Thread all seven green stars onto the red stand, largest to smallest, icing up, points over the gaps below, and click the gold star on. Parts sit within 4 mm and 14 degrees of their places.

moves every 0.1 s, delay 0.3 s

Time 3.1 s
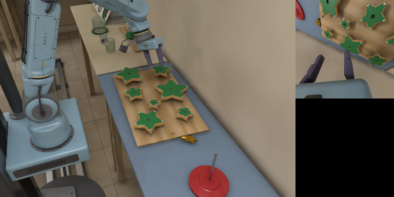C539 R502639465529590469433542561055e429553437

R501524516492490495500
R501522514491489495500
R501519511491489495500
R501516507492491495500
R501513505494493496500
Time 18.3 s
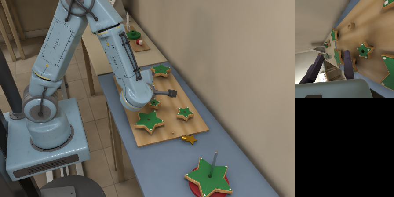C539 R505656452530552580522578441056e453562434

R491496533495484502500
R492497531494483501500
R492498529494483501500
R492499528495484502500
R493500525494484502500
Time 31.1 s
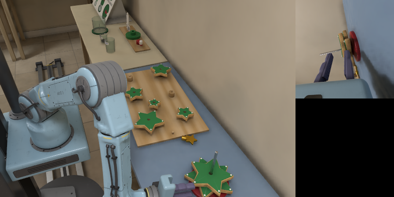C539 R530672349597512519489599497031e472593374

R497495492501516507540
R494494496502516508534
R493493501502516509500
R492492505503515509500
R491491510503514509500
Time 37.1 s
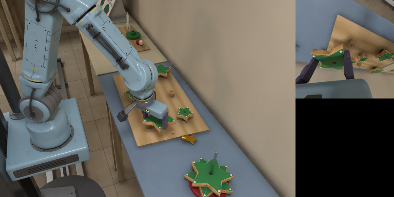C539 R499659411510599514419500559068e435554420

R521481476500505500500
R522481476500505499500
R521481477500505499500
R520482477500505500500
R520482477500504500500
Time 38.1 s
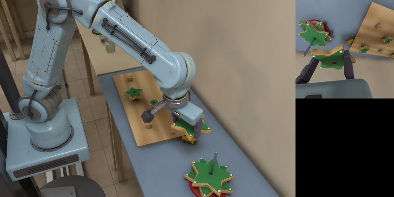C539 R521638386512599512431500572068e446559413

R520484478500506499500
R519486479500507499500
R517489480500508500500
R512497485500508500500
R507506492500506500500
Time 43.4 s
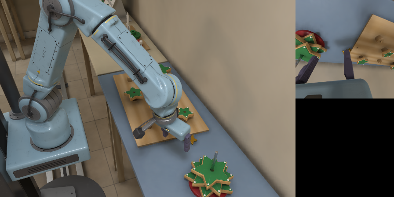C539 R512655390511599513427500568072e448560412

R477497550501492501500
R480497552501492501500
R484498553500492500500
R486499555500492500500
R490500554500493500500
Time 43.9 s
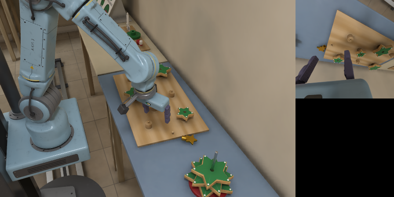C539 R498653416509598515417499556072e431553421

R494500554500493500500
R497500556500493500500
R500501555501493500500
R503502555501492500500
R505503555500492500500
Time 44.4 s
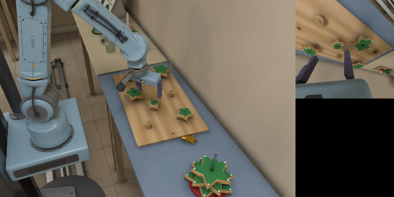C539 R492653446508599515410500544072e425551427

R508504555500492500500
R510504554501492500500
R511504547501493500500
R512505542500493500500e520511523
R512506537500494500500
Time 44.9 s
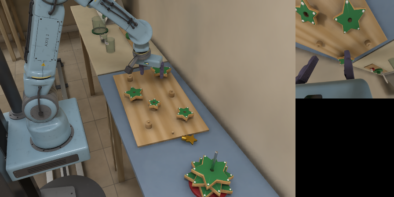C539 R495654476505599516405500531072e434554436

R513506535500493500500
R514508533501492500500
R513510529501491500500
R509513520500492499500
R505514511500493499500
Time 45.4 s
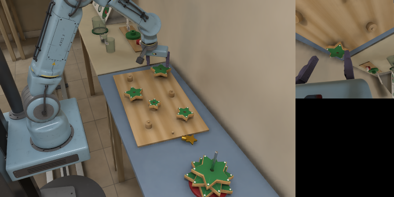C539 R501657497503599517402500517072e445560447

R502509504
hold
hold
R500500500
R500502500
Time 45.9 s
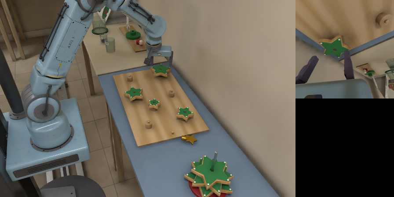C539 R505663505501599517400500506072e453566453

R500511498
R500520497
R501521498
R500517499
R502512499
R503508499
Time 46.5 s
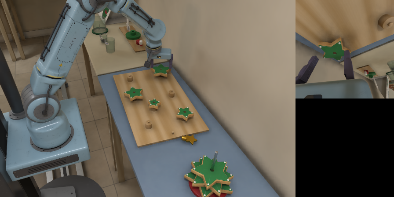C539 R505667504501598517400500506072e455568454

R502504500
R501501500
R500500500500500500486
hold
hold
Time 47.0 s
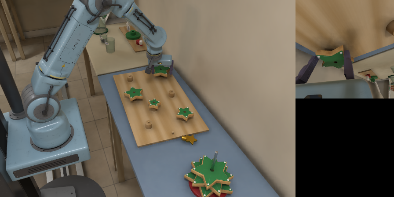C539 R506673504501598517400500506072e458570455

hold
R500500500500500500497
hold
hold
hold
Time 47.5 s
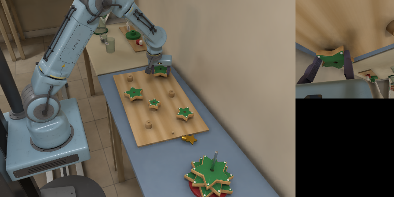C539 R506674504501598517400500506060e458570455

R500491499500502500500
R501484498500504500500
R503484492500509500500
R505489485500515500500
R506489477500516500500
R508488471500515500500
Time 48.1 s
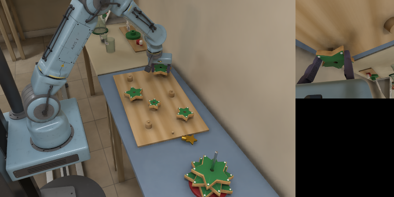C539 R506670503502598517400500509060e456569454

R510487466500515500500
R510487465500514500500
R509487465500511500500
R511487462500511500500
R512485456500512500500
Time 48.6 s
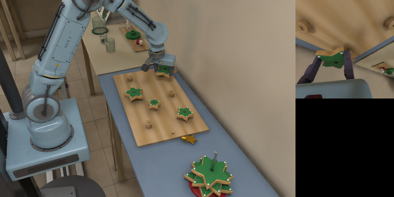C539 R510663490507598516407500537060e451564448

R513483451500513500500
R514482448500513500500
R515482447499513500500
R514483448499513500500
R514482448500512500500
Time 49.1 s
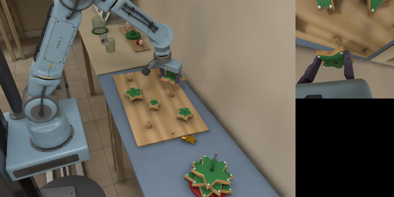C539 R516656468510598515418500557060e447560439

R514483448500512500500
R514484449500512500500
R515483447500512500500
R515483447500512500500
R514484448500513500500
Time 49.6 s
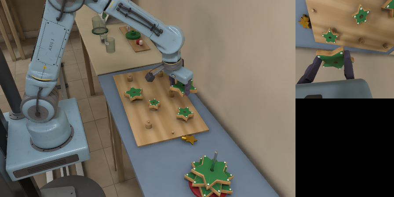C539 R523646440513598512433500574060e445558430

R514484449500513500500
R513485453500512500500
R511487458500510500500
R510488460499510500500
R511489461499511500500
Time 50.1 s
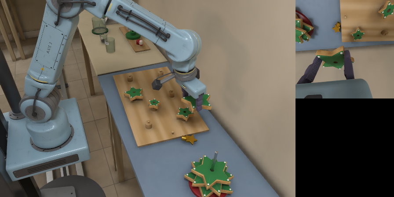C539 R531637412516598509453500588060e448559422

R511490463500512500500
R510490464500512500500e514509492
R509490465500513500500
R509491467500515500500
R507494472500516500500
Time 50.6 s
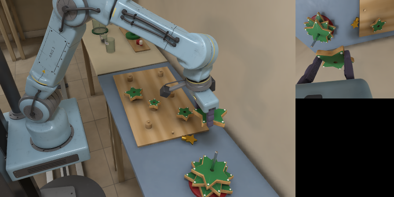C539 R537631390517598505472500596060e454563416

R506497478500516500500
R504503487500513500500
R501508493500509500500
R500506498
hold
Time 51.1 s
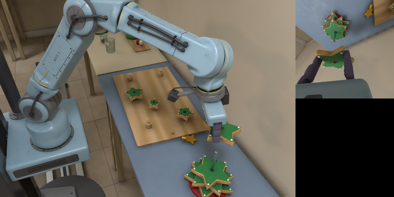C539 R541627374517599501499500600060e461567412

hold
R500500500
R500502500
R500512500
R499522500
R499526500
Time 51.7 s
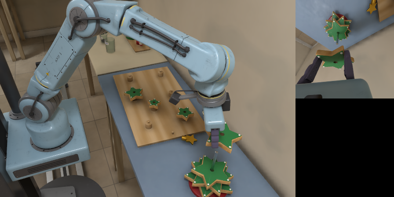C539 R541629372517599499507500600060e462568412

R500524500
R500519500
R500513500
R499508500
R500507500
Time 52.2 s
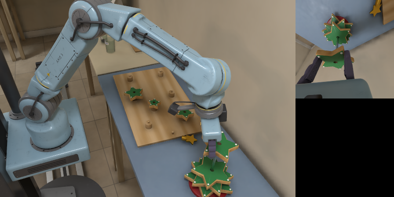C539 R541639372517599499507500600060e464569412

hold
hold
hold
R500513500
R500525500
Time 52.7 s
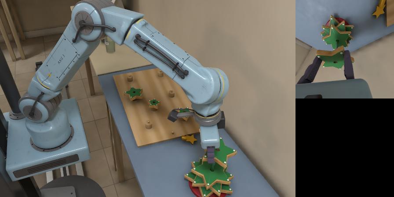C539 R541644372517599499507500600060e465570411

R500532500
R500530500
R500524500
R500519500
R500513500
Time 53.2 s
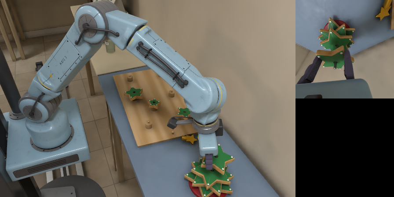C539 R541653372517599499507500600060e468572411

R500510500500501500507
R500506500
hold
hold
hold
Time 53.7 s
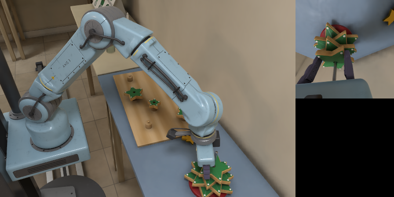C539 R541663372517599499507500600060e471575410

hold
R499491503
R498484506500502500500
R493485514499505500500
R488491522499507500497
R484495529500507500500
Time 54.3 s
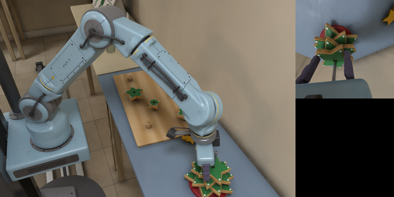C539 R541661373517599499508499600067e470575410

R482496531500506500500
R482496532500505500500
R482496533500504500500
R481497533500504501500
R481497534500504501500
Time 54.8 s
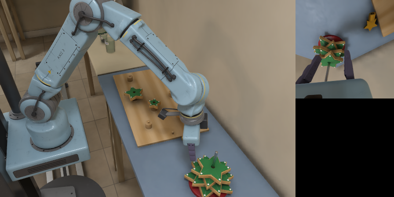C539 R534657386517598496520500598064e463568419

R481497534500504500500
R481498535500503500500
R480498535500503500500
R481498534500504501500
R481498534500504501500
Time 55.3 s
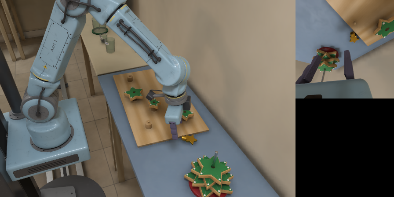C539 R523655404517598495527500596064e452561429

R481499535500503500500
R480499535500503500500
R481499534500503500500
R481500534500504500500
R480500535500504500500
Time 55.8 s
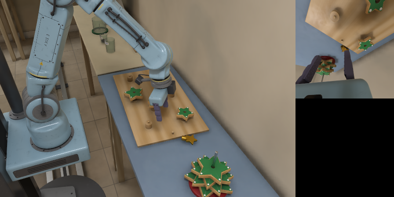C539 R513654423517598494533500594064e440556436

R481500534500503500500
R481501534500503501500
R480501535501504501500
R480501534501504500500
R481502533500504500500e489499511
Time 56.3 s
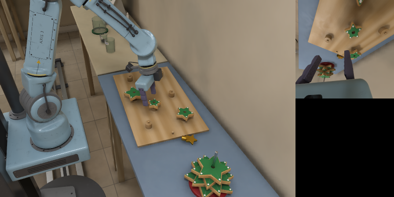C539 R502654441517598493540500592064e431554440

R482503533500504500500
R482505534500504500500
R482506532500505500500
R484508529500506501500
R485510525500506501500
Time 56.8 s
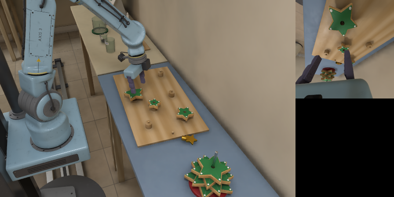C539 R492655460516598492547500588064e425553445

R490514517500506500500
R495516509500504500500
R498511503501502500500
hold
R500500500500500500500
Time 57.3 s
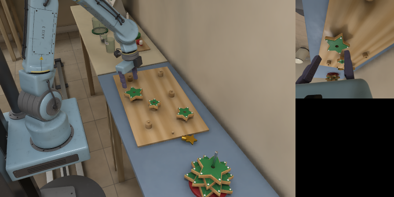C539 R485661472515598490556500583064e423555452

hold
R500502500
R500510500
R500519501
R501521501
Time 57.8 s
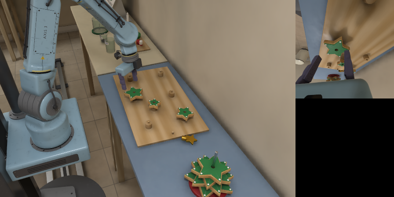C539 R485663473514598490557500582064e424556454

R500517499
R499513498
R498508498
hold
hold
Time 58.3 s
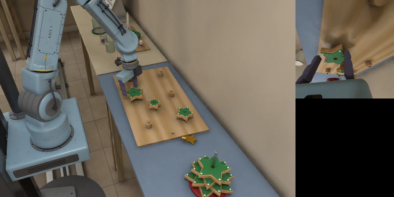C539 R485672473514598490557500582064e429558460

R500500500
R500500500500500500486
hold
hold
hold
R500500500500500500497
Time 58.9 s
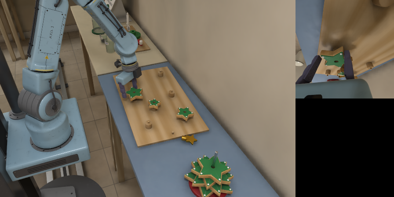C539 R484673472514598490557500582060e430559461

hold
hold
R500492499500499500500
R501484497500497500500
R505483491500492500500
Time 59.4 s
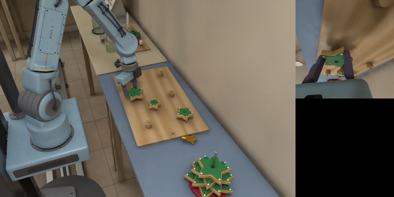C539 R484673472514598490557500582051e430559461

R509487485500487500500
R512488479500487500500
R513487475500488500500
R514487473500490500500
R515487471500491500500
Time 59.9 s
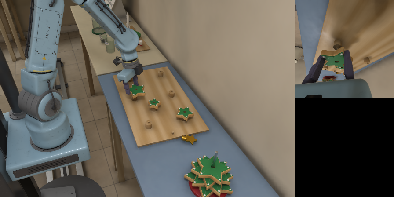C539 R486667469515598492547500588051e428556454

R516487470500491500500
R516487470499492500500
R516487470499492500500
R516486469500492500500
R517487468500493500500
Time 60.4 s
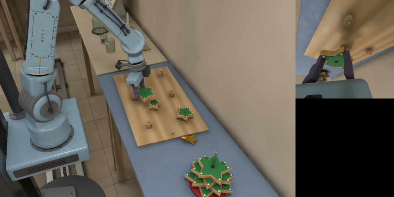C539 R494660454516599495529500596051e428554443

R518486467500493499500
R520485463500492499500
R521483458500491500500
R523482455500491500500
R523482456500491500500
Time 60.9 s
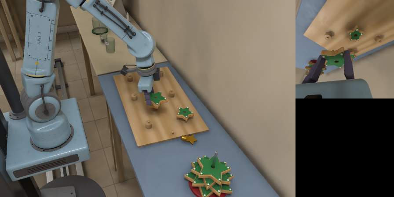C539 R503653437517598497515500599051e430553436

R523482455500490500500
R523483456500490500500
R522484458500491500500
R520486462500492499500
R519487464500492499500
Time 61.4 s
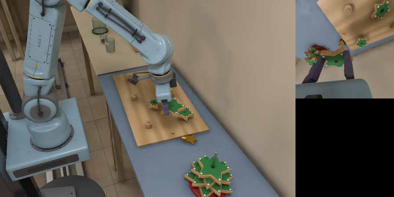C539 R515643413517599500498500600051e436554429

R517487466500492500500
R516488469500492500500
R516488469500492500500
R516490470500492500500
R515490470500491499500
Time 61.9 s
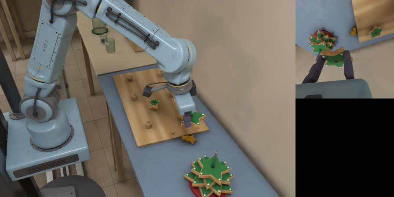C539 R526636393517598503482500598051e447558422

R514490472500491499500e517512486
R513491474500490500500
R513493476500488500500
R511495477500487499500
R507502486500489499500
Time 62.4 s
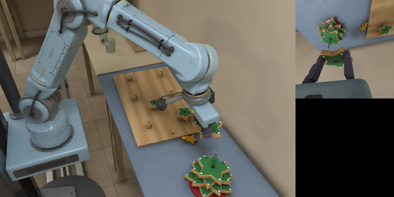C539 R534630377516598506466500594051e456564413

R504508494500493500500
R501506499500497500500
hold
hold
hold
